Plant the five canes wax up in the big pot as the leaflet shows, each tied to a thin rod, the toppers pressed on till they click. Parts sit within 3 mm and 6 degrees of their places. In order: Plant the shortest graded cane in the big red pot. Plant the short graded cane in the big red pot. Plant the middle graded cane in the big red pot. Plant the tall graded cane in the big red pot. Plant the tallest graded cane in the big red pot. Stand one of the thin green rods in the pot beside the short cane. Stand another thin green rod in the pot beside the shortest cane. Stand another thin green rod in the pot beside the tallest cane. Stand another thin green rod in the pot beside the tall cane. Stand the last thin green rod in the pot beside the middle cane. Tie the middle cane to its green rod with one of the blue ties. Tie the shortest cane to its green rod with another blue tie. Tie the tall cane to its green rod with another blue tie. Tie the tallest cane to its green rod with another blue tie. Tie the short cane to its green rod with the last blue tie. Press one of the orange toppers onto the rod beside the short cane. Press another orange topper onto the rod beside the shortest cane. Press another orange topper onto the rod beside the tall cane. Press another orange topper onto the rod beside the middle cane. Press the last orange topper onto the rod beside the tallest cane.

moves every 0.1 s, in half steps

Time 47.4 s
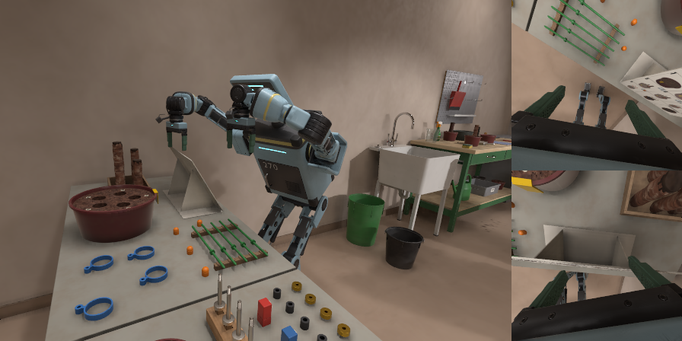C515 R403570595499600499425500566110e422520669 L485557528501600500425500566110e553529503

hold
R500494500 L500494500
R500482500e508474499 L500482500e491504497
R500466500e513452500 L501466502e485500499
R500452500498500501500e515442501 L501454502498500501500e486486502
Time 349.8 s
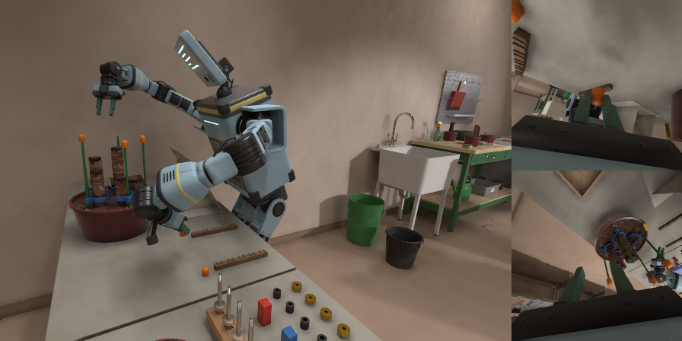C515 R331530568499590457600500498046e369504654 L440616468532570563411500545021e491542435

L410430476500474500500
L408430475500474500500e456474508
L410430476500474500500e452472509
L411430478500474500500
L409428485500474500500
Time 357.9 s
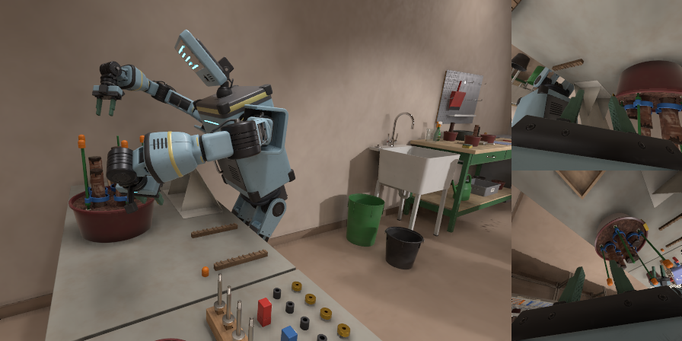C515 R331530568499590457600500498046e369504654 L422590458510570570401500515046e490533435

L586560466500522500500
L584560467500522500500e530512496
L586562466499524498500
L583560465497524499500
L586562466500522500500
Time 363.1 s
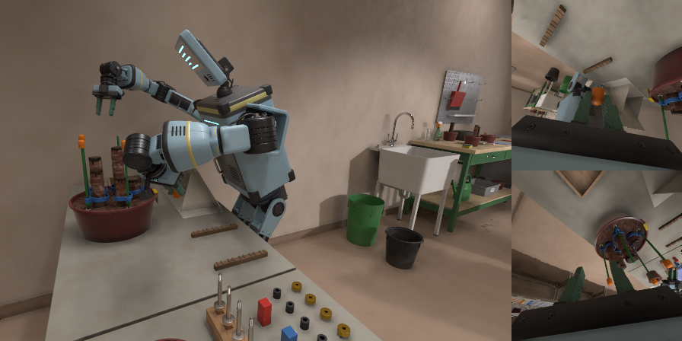C515 R331530568499590457600500498046e369504654 L439577460528571565408500539021e501528434

L443408539500490500500
L443406539501490502500
L445408539502492499500
L445410537502492499500e458462512
L443408539500490500500e454456515
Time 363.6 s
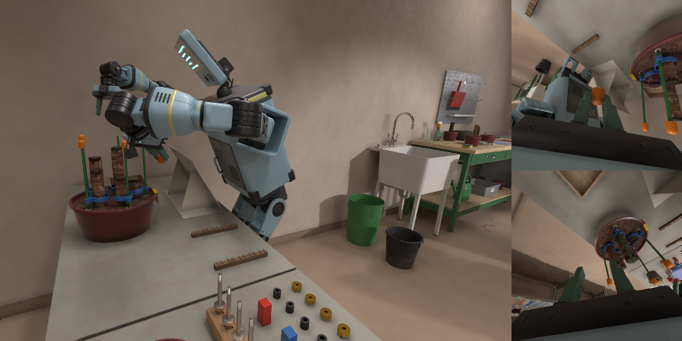C515 R331530568499590457600500498046e369504654 L424552470522571567405500531021e491519437

L444410541500490500500e455458517
L443414546501492502500e450458522
L438422554501490502500e447460525
L434434563500490500500e444466529
L432446575500490500500e443466533
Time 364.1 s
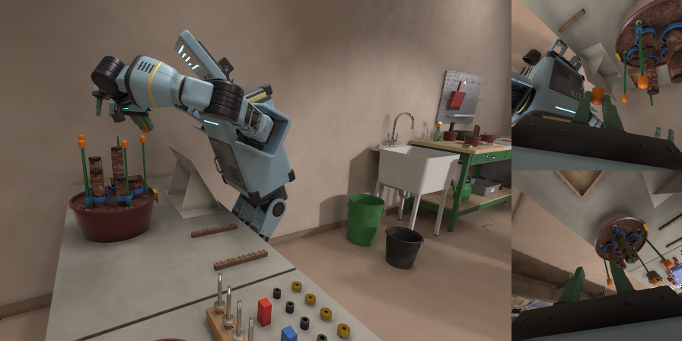C515 R331530568499590457600500498046e369504654 L410533483517571568403500523021e477508443

L432462583500488500500e444468535
L434486589500488500500e445484532
L435496592501490502500e448486534
L438512594503490501500e448492534
L440520595503490501500e447494536
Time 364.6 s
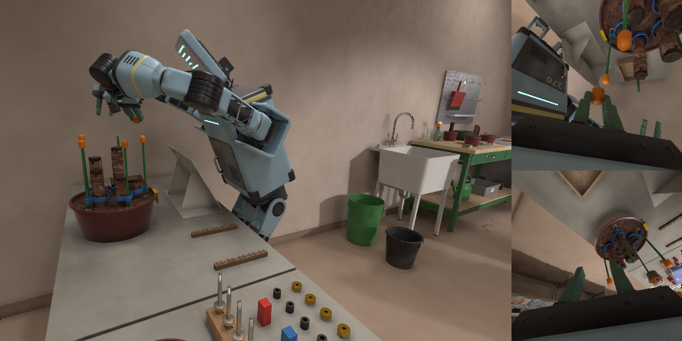C515 R331530568499590457600500498046e369504654 L391529510510571570401500513021e462502453

L441530597500490500500
L442528594500490500500
L442528594501490502500
L444528594501492502500e446500553
L447528589501492502500
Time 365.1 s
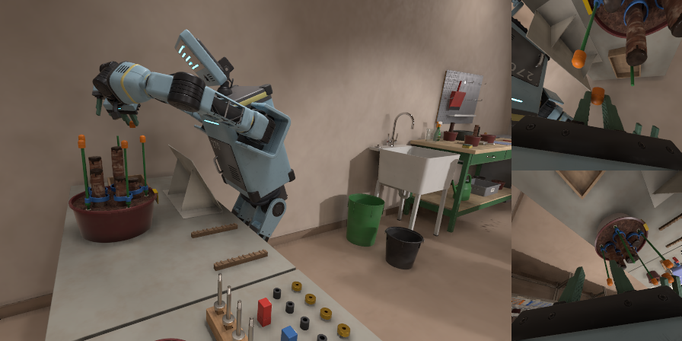C515 R331530568499590457600500498046e369504654 L376537535504571571400500506021e447503465

L451526577501492502500
L466528551500494500500
L483530525
L494520508
hold
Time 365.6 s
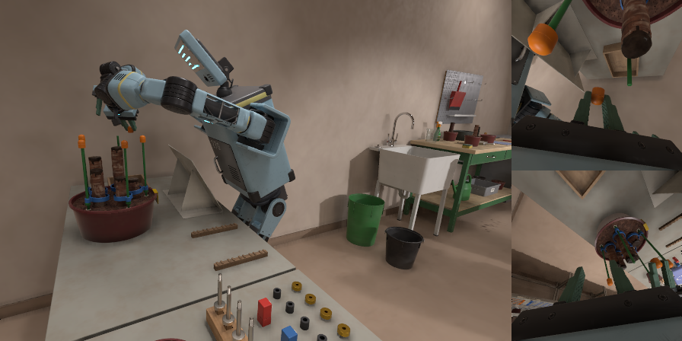C515 R331530568499590457600500498046e369504654 L370543545502571571400500502021e439506473

hold
hold
L484500495
L468502491
L455504491
L449504491
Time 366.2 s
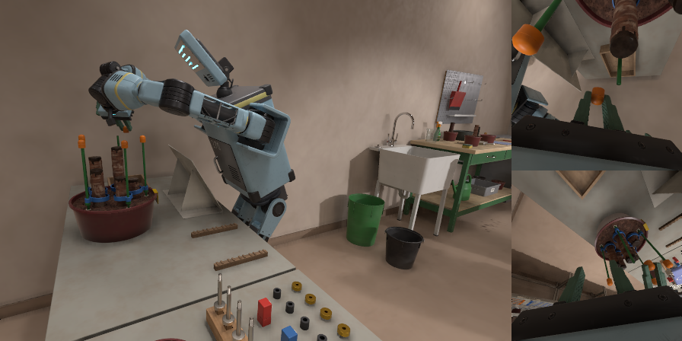C515 R331530568499590457600500498046e369504654 L365543544502571571400500502021e436508478

L455502491
L468502493
L484508497
L496512499
L500516500
